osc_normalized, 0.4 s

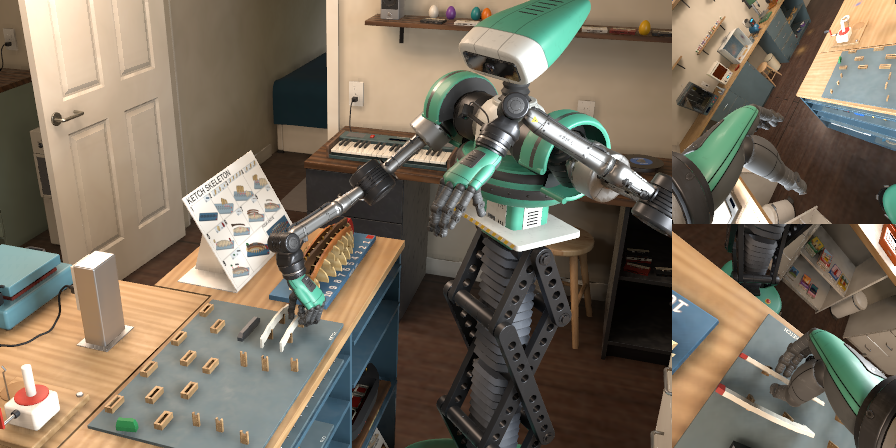R 495 -132 42, 22 -23 -95, -68 66 -32, 13, tips 14 18 124, 21 45 120, 5 46 118, -10 40 66, -22 39 59. L 370 335 486, -1 0 -100, -99 -16 1, 96, tips 15 12 123, 21 -106 124, 4 -106 125, -12 -107 122, -28 -104 102. Base. Camera 1125 1424 1074, -38 -82 -42, -91 42 -1

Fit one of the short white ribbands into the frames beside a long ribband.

[0.000, 0.000, 0.000, 0.000, 0.000, 0.000, 0.91, 0.008, 0.062, 0.005, 0.000, 0.000, 0.000, 0.000, 0.000, 0.000, 0.000, 0.000, 0.000, 0.000, 0.000, 0.000, 0.000, 0.000, 0.000, 0.000, 0.000, 0.000, -1.00, 0.000, 0.000, 0.000, 0.000, 0.000, 0.000, 0.000, 0.000, 0.000, 0.000, 0.000, 0.000, 0.000, 0.000, 0.000, 0.000, 0.000, 0.000]
